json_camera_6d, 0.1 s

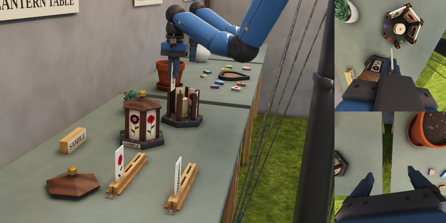R 121 -264 1901, -8 93 35, 5 -35 94, 94. L 24 -142 1509, -3 95 30, 96 12 -26, 7. Base. Camera 538, 4 -95 -30
{"right": {"position": [0.121, -0.264, 1.901], "rotation": [-0.995, -0.095, 0.016, 0.048, -0.348, 0.936], "gripper": 0.094}, "left": {"position": [0.024, -0.142, 1.509], "rotation": [0.278, -0.279, 0.919, 0.960, 0.116, -0.255], "gripper": 0.007}, "base": [0.000, 0.000, 0.000]}

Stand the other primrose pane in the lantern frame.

{"right": {"position": [0.121, -0.264, 1.901], "rotation": [-0.995, -0.095, 0.016, 0.048, -0.348, 0.936], "gripper": 0.094}, "left": {"position": [0.022, -0.159, 1.559], "rotation": [0.279, -0.285, 0.917, 0.960, 0.119, -0.255], "gripper": 0.000}, "base": [0.000, 0.000, 0.000]}
